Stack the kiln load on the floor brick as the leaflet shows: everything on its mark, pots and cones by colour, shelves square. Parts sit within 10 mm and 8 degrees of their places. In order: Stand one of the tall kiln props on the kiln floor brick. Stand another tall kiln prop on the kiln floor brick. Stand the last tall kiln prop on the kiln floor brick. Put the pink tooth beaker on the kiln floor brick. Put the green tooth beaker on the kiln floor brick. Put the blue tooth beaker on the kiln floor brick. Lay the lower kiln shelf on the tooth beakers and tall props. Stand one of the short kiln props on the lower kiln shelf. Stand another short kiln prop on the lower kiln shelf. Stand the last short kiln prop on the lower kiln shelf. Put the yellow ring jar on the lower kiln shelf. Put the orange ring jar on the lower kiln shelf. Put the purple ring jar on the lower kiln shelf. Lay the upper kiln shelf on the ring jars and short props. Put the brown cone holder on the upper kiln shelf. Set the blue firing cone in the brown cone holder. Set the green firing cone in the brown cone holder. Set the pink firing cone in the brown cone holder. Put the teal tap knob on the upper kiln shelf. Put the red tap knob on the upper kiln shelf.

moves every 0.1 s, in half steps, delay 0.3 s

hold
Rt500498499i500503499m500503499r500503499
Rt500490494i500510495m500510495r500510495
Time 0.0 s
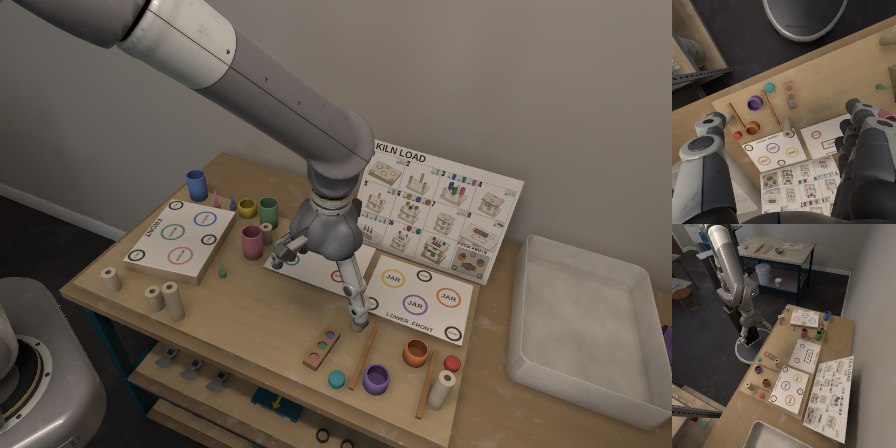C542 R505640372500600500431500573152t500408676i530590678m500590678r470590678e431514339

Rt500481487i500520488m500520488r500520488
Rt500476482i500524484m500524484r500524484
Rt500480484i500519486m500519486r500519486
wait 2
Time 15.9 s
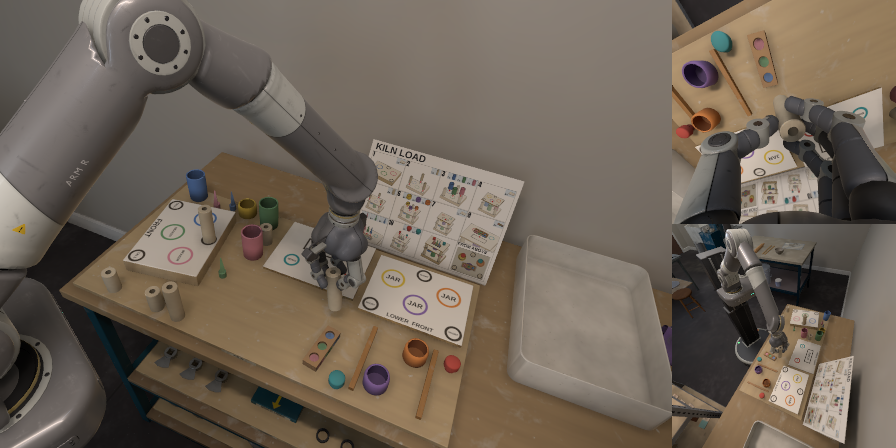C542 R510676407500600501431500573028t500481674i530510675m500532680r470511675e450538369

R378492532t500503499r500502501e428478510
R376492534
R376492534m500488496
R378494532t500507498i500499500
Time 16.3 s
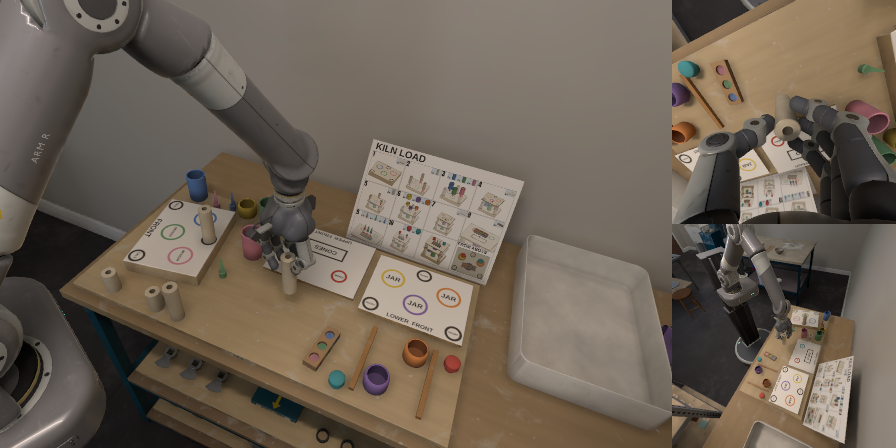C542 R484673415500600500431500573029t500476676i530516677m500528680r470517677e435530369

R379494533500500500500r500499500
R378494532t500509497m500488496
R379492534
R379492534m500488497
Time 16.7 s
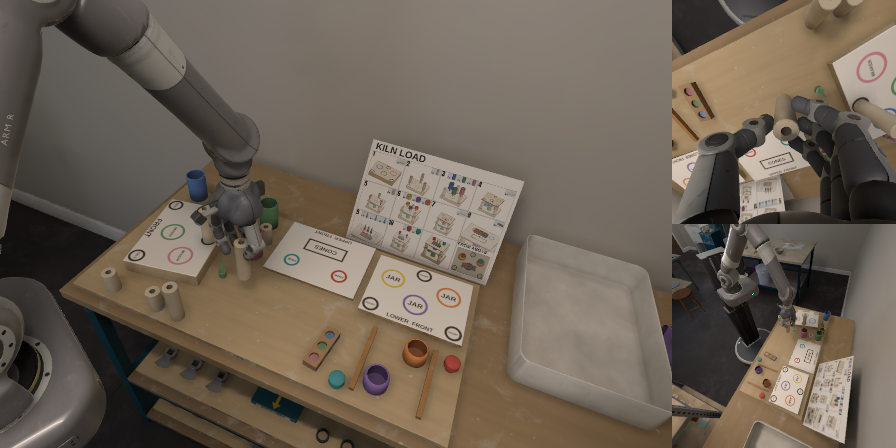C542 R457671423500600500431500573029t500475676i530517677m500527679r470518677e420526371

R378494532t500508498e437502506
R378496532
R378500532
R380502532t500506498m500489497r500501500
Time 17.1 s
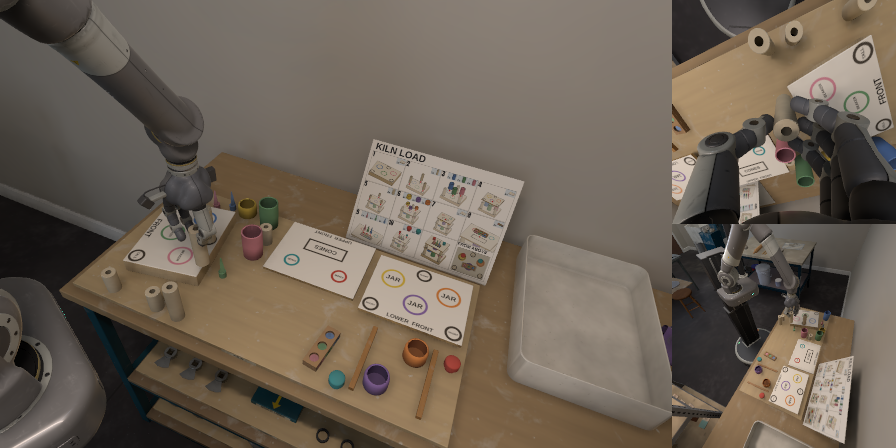C542 R430670430501600500431500573029t500475676i530516677m500527679r470517677e406525371

R389510531t500505498i500501500m500490497
R403520527
R433528517t500504499r500501500
R467530508t500506498m500488497
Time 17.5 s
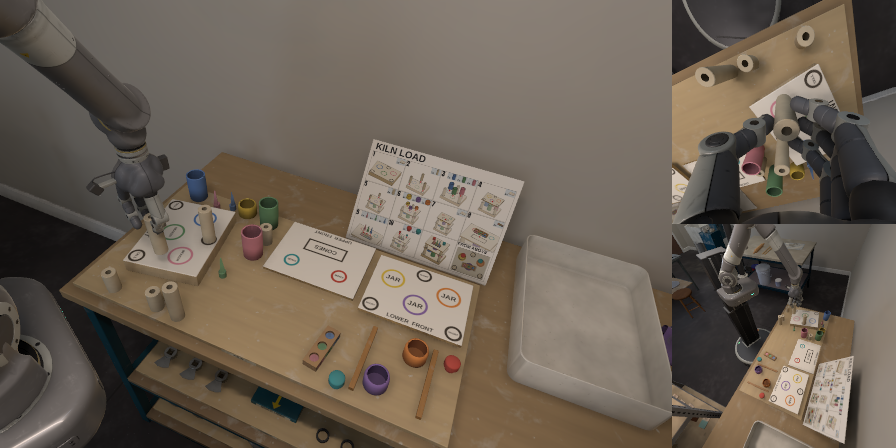C542 R403670438501600500431501573029t500476676i530516677m500528679r470517677e393527373

R489522504t500508498i500499500r500499500
R497514500t500509497m500487496
R501506498r500498499
Rt500508498m500489497
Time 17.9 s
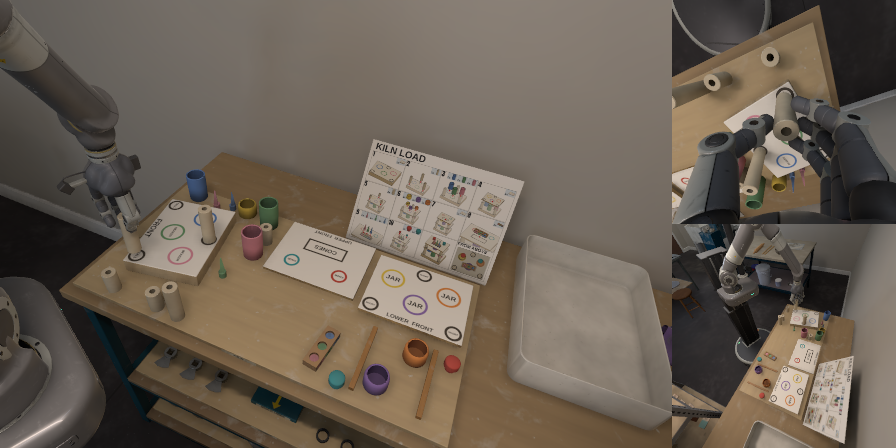C542 R387677442501600500431501573029t500475676i530517677m500527679r470518677e385532379

hold
Rt500507498r500501500
R500502500t500505499m500492498
R502510494503500503500t500502499m500497499r500501500
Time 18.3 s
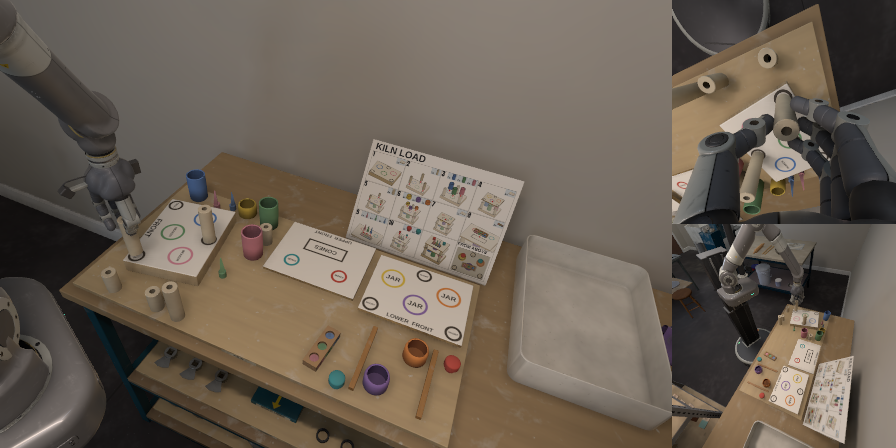C542 R387678442500600500431500573029t500476676i530516677m500528679r470517677e386533379

R503516490505500507500t500499500i500501500m500501500
R504512493t500498500i500503500m500502500r500502500
R503508497t500497500i500504500m500503500r500503500
Rt500496500i500505500m500504500r500505500
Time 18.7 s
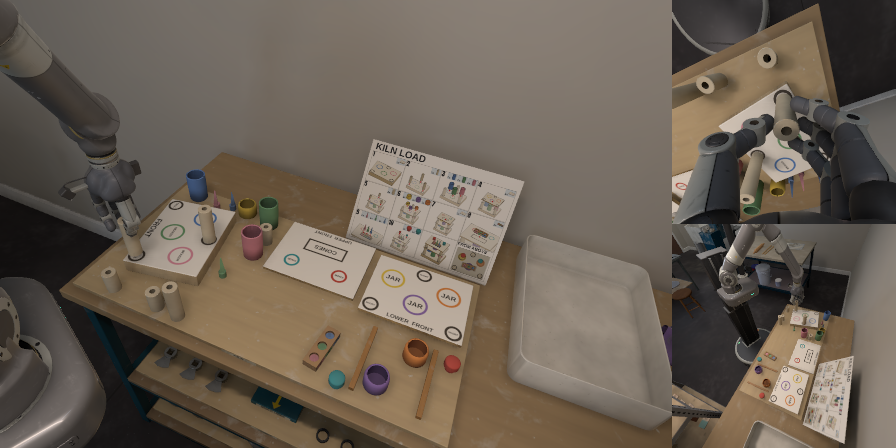C542 R387679442500600501431499573030t500475677i530516677m500528679r470517677e386533379

Rt500489500i500515501m500510499r500514501
Rt500487499i500518501m500511499r500517501
Rm500506499r500515501
Ri500508500m500501499
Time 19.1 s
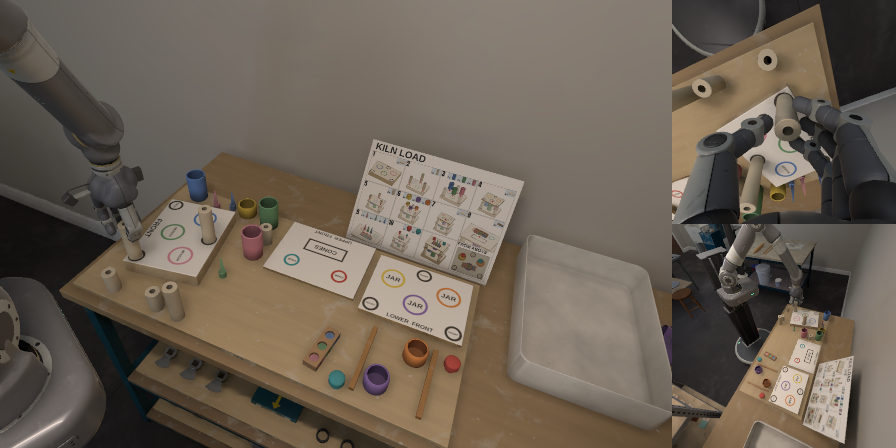C542 R387681441497600502431497573036t500472677i530520677m500532680r470520676e388533380

hold
R500498500t500497500i500503500m500500499r500503500
R500482500t500495500i500505500m500504500r500505500e492492488
R501462498
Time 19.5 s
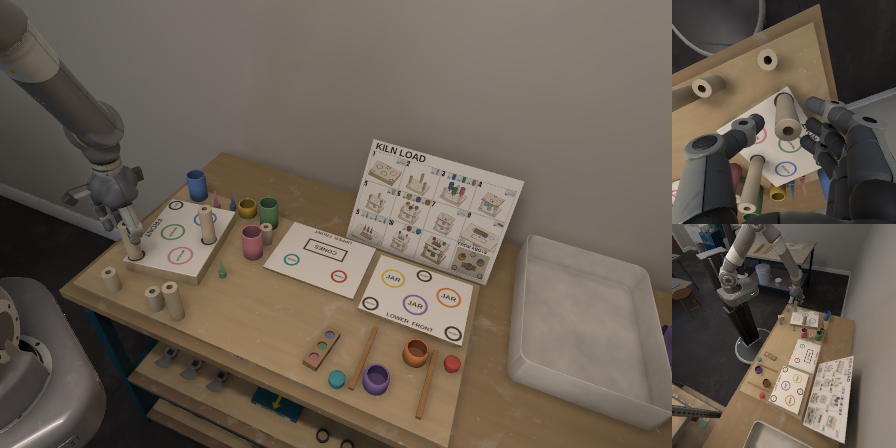C542 R387681441497600502431497573056t500460676i530537678m500540678r470537678e388533380

R507434492
R515414486
R537428460
R563460433497502497500
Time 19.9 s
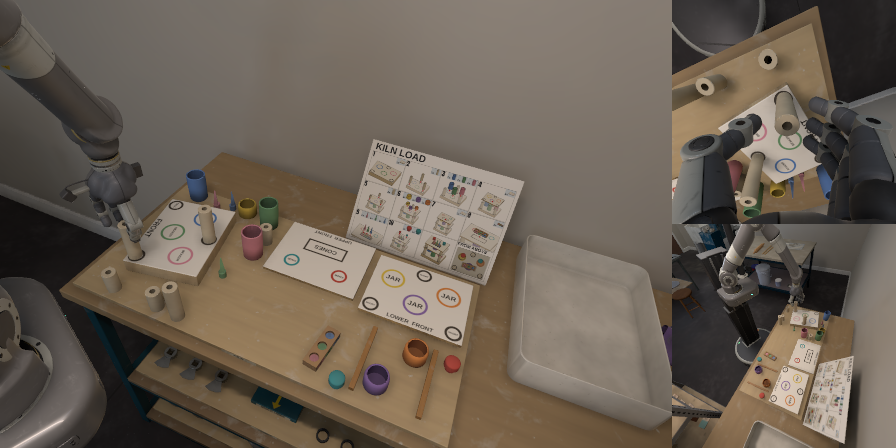C542 R387677441497600502431497573062t500457676i530541678m500542678r470541678e388531377

R577492419
R580516416497500497500
R580530416
R579536417497500497500e526494491
